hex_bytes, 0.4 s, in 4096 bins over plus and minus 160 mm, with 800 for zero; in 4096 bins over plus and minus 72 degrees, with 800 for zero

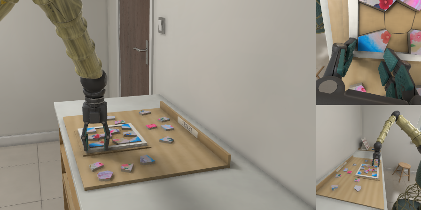R -207 495 1146, 0 100 0, 99 0 12, 56. Camera 1342, 0 29 96, 100 -2 0

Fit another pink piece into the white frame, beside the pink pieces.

7BA8016FC8018018157EF
